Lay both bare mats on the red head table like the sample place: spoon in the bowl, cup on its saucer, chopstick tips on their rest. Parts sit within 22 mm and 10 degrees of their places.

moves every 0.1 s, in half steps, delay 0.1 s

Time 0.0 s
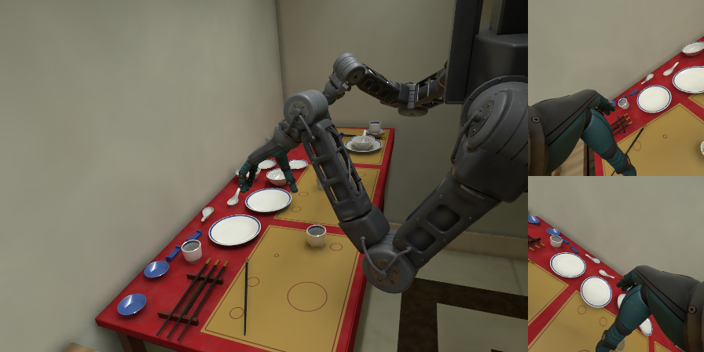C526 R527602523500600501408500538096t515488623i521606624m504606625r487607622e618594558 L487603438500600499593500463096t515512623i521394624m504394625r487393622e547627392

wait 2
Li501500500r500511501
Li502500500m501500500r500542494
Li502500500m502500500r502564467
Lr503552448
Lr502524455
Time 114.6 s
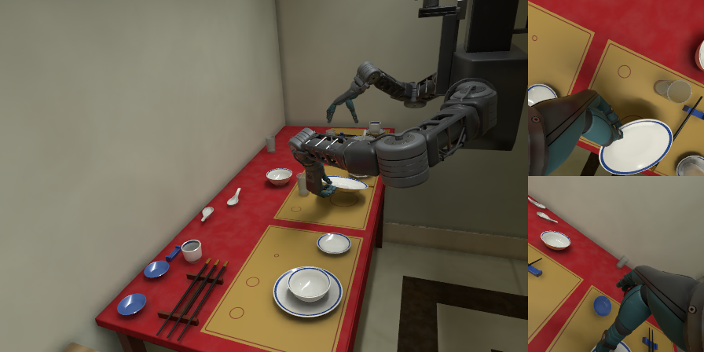C526 R569627625500600501408500539096t515488623i521606624m504606625r487607622e660619660 L534648518567550555539414531000t516457624i521445625m504444624r487448620e560586423

L495554497492500509500
L497564497486500516500e493506510
L499560498482500524500e489498513
L500546500481500526500e489496513
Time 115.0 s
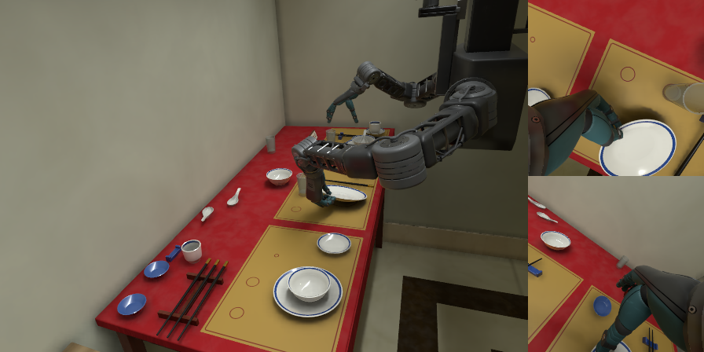C526 R569627625500600501408500539096t515488623i521606624m504606625r487607622e660619660 L534659517562559551546420538000t516457624i521445625m504444624r487448621e559588425

L503532503483500521500e491506513
L503522503488500516500e493502510
L502514501493500510500t502469482i498520490r501503499e495500505
L500506500e497502505
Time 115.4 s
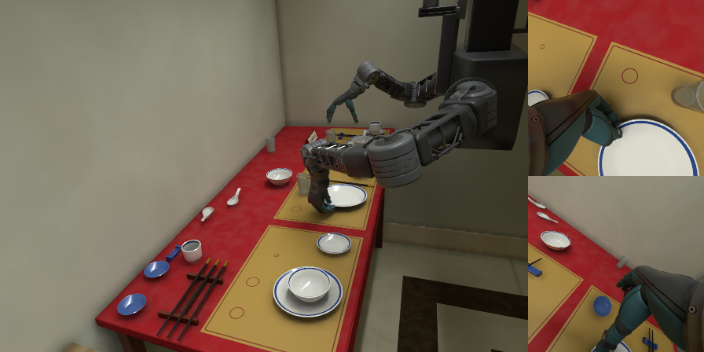C526 R569627625500600501408500539096t515488623i521606624m504606625r487607622e660619660 L534666517554572544557431545000t516456623i522444625m504443624r487446621e557588427

L500502500499498502500
hold
hold
hold
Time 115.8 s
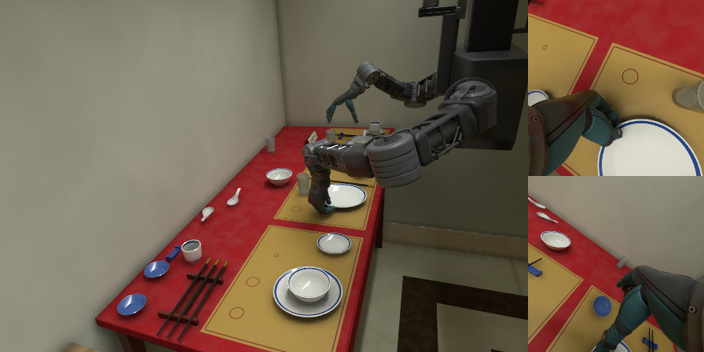C526 R569627625500600501408500539096t515488623i521606624m504606625r487607622e660619660 L533666517552574543557432546000t516456623i522444625m504443624r487446621e557588427

L500502500498502499500t501477488i498516493m500506497
Lt500492497i499505498m500502499r500501500
Lt500501500i500499500m500499500r500499500
L502502499501498502500t500503500i500497500m500497500r500496500
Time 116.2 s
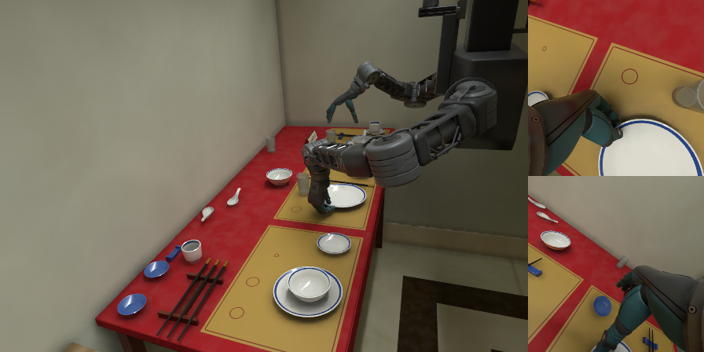C526 R569627625500600501408500539096t515488623i521606624m504606625r487607622e660619660 L533666517553574542558432546000t516457623i523444625m504442625r487446621e557588428

Lt500504500i500495500m500495500r500495500
L499500498t499510500i500493500m500493500r500491500
L488498489t499512501i499495500m500493501
L476492482t499508501i499498500m500492502
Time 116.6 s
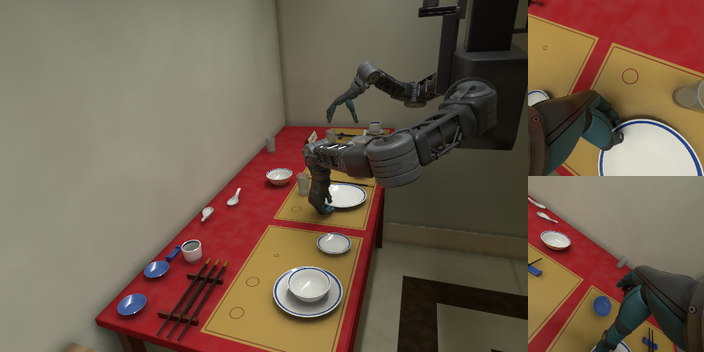C526 R569627625500600501408500539096t515488623i521606624m504606625r487607622e660619660 L533666517552574543558433546011t516464623i523437625m504440623r487439621e557588427

L473474479i499500500m500492502
L477454484m500493502
L481442499i499500500m500501500
L482440516497500503500m500505500
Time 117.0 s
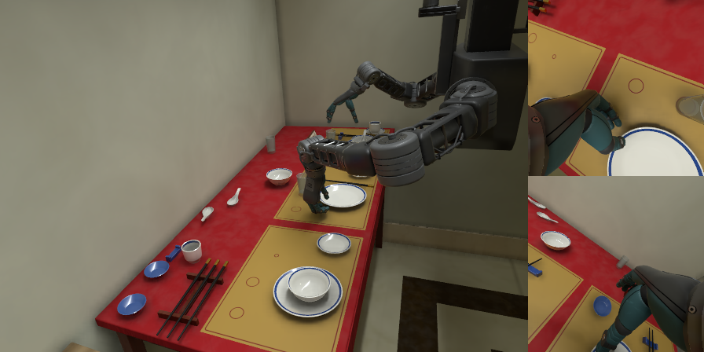C526 R569627625500600501408500539096t515488623i521606624m504606625r487607622e660619660 L529660513552574543558433547021t515470624i522437625m504431626r487436621e558586425

L468444542493500506500
L452446564493500510500e456480565
L440452580491502513500e448476586
L433460586489502513500
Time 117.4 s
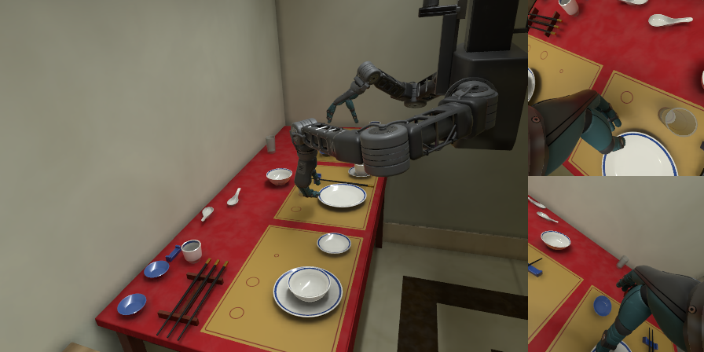C526 R569627625500600501408500539096t515488623i521606624m504606625r487607622e660619660 L521649522548578540561438549019t515470624i521436625m504436626r487436621e553583432

L432474588487500514500
L430484591488498516500
L428496591490500515500
L428502591490500515500e478496619
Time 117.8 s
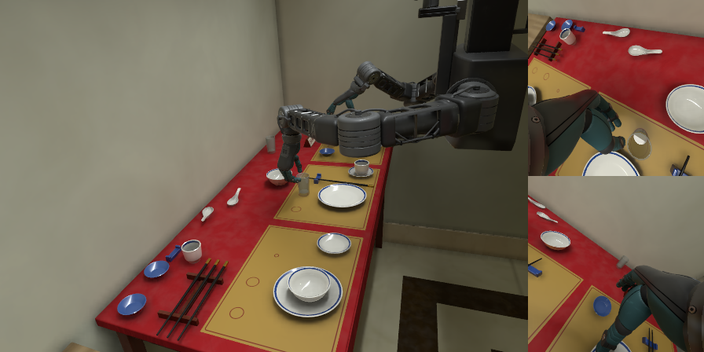C526 R569627625500600501408500539096t515488623i521606624m504606625r487607622e660619660 L507645540540585533566448554019t515470624i521436625m504436626r487436621e544580453

L430512589490500515500e484500627
L432516588488500516500e495502628
L437522578490500515500e507510619
L446520567491500513500e514514608
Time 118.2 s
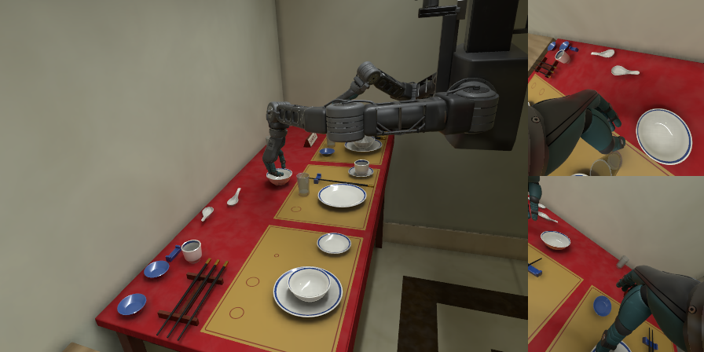C526 R569627625500600501408500539096t515488623i521606624m504606625r487607622e660619660 L493647557532591526571459557019t515470624i521436625m504436626r487436621e541580478

L461518545495500510500e514514577
L477514527e510510551
L486508510499500504500
L495502504
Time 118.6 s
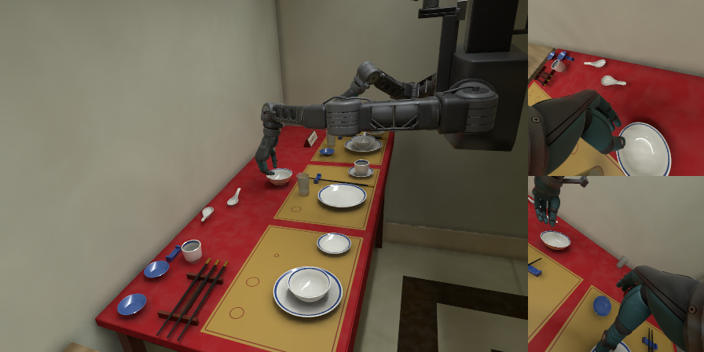C526 R569627625500600501408500539096t515488623i521606624m504606625r487607622e660620660 L486650565527593523573464558019t515470624i521436625m504436626r487436621e544583495

hold
hold
hold
L497510503t500503500i500497500m500497500r500497500
L492522509
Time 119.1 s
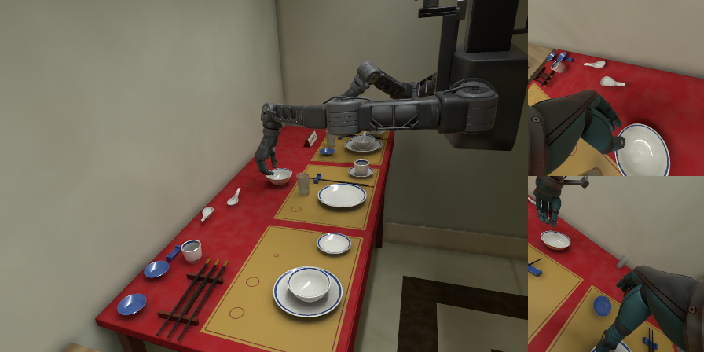C526 R569627625500600501408500539096t515488623i521606624m504606625r487607622e660619660 L485650566526594523574465558019t515470624i521436625m504436626r487436621e544583496

L491542513
L491554513
L494554508
L497544503
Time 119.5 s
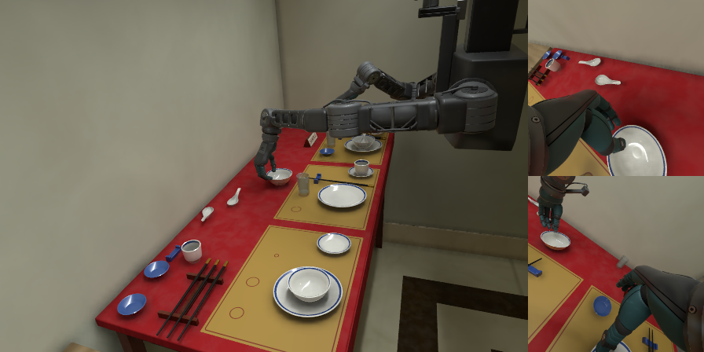C526 R569627625500600501408500539096t515488623i521606624m504606625r487607622e660619660 L484657568527594523574465558024t515473624i521434625m504434626r487434621e546587501

L498528501
L500516500
hold
L500502500
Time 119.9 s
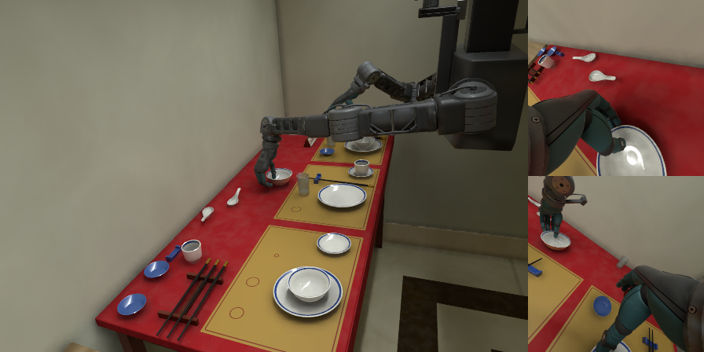C526 R569627625500600501408500539096t515488623i521606624m504606625r487607622e660619660 L483664568527594522574465558025t515473624i521434625m504434626r487434621e547591504

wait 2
Lt500494500i500505500m500506500r500504500
hold
Li500505500m500506500r500504500
Lt500495500i500505500m500506500r500504500
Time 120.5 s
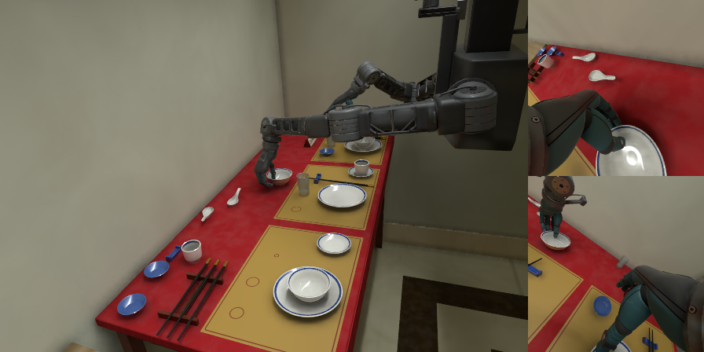C526 R569627625500600501408500539096t515488623i521606624m504606625r487607622e660619660 L483664568526594522574465558017t515469624i521437625m504438626r487436621e547591503

Lt500496500i500505500m500506500r500504500
Lt500496500i500505500m500506500r500504500
Lt500495500i500505500m500506500r500504500
Li500505500m500505500r500504500
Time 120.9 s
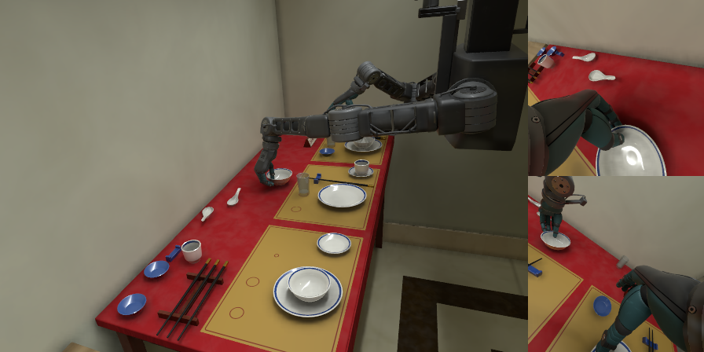C526 R569627625500600501408500539096t515488623i521606624m504606625r487607622e660619660 L483664568526594522574465558006t515464624i521443625m504445626r487441621e547591503

Li500506500m500502499r500504500
Lt501489496i500505498m500504498r500509500
Lt502478490i499510494m501507495
Lt504470484i499515491m501510494
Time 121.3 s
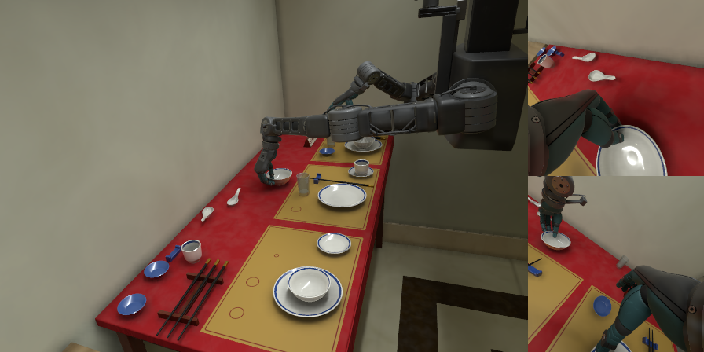C526 R569627625500600501408500539096t515488623i521606624m504606625r487607622e660619660 L483664568526594522574465558000t515462625i521448626m504447626r487447621e547591503

L500492500501498498500t504472486
L498476501505498495500i497517492m500511494
L498454499507500490500t500480492i494511495m500509496r501504498
L497436497510500485500t499481492m501508496
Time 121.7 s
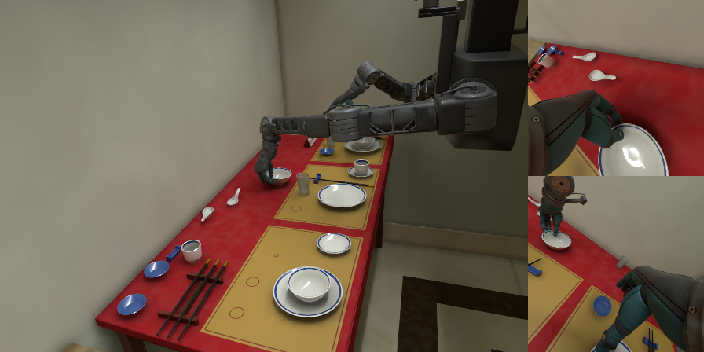C526 R569627625500600501408500539096t515488623i521606624m504606625r487607622e660619660 L484663568527593523573464558000t517459623i527449624m504447625r487451622e547590503

L506424492510504485500m502507497e489462470
L524428481507512490500t501478490i498513494e479456440
L545434468505520495500t502475488i499515493m501508496
L565442457501528498500t502472486i499516492m501509495
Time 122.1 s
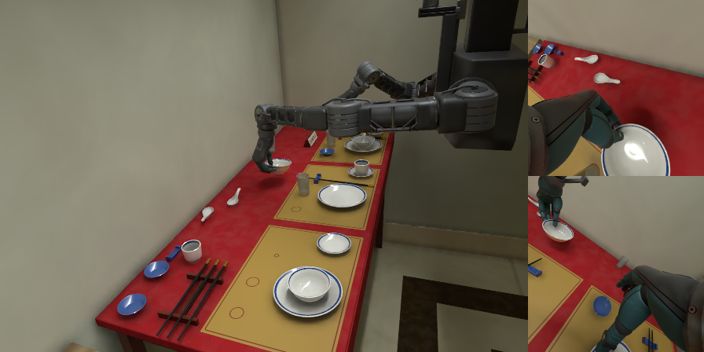C526 R569627625500600501408500539096t515488623i521606624m504606625r487607622e660619660 L485649567536589528571454553000t516460624i521447625m504449625r488455620e545583497

L577448451501532498500
L585458447499536498500r500501499
L587472446499536498500i495515493r501502499
L587486446500538500500e506488411
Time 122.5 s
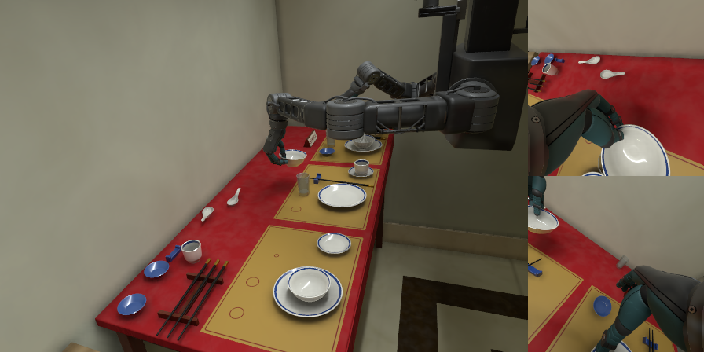C526 R569627625500600500408500539096t515488623i521606624m504606625r487607622e660619660 L500638557542588521580453537000t517460624i525448624m505448625r488454620e541578476

L585502447499536498500e510494418
L585514447499536498500e513498423
L583530447499536498500
L583542447499536498500
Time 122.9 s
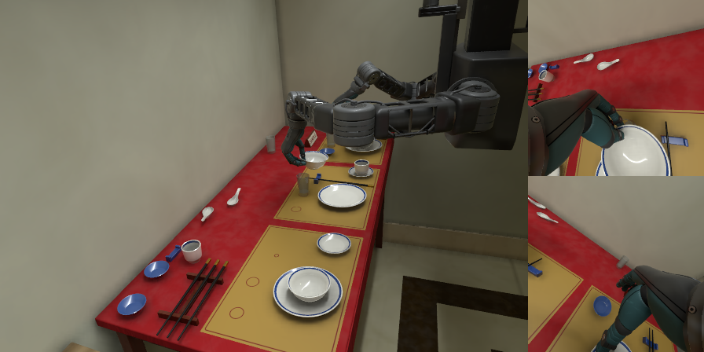C526 R569627625500600501408500539096t515488623i521606624m504606625r487607622e660619660 L517638546546588510587453517000t517460624i525449624m505448625r489454620e543576459

L576548453499532498500
L566550460501528498500
L551544469501522498500
L535532477499514498500
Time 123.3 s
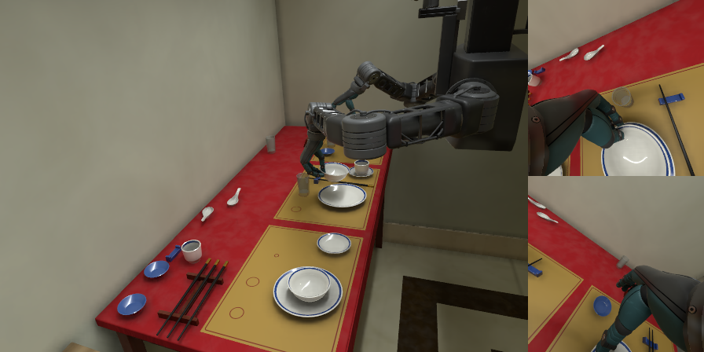C526 R569627625500600501408500539096t515488623i521606624m504606625r487607622e660619660 L532646536547588499588453497000t517460624i525449624m505448625r489454620e546580446

L518516489500508500500i494516492r500503498
L505506496
hold
hold
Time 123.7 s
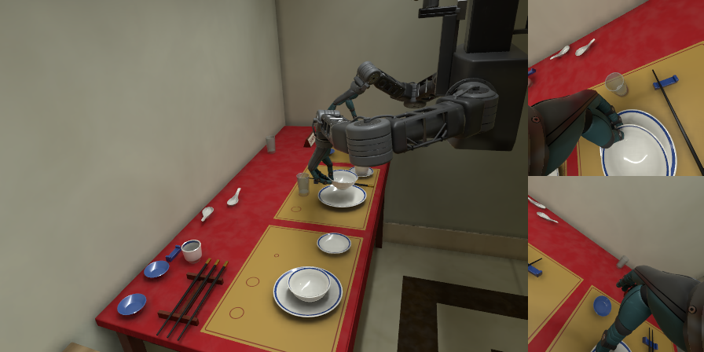C526 R569627625500600501408500539096t515488623i521606624m504606625r487607622e660619660 L537651533547588496588453490000t517460624i523448625m505448625r488455619e548582443

hold
L499512496499500504500
L500528492501500510500e503502495
L503546489502500516500
